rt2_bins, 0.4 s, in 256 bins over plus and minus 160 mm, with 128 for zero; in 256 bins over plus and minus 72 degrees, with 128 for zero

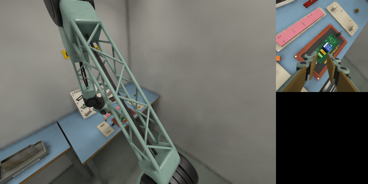R 621 -206 119, 3 -52 -85, -78 -54 30, 30. Base. Camera 39 144 803, 55 -62 -56, -75 -66 0

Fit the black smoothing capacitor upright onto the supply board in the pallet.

0 128 141 131 123 163 176 211 128 128 128
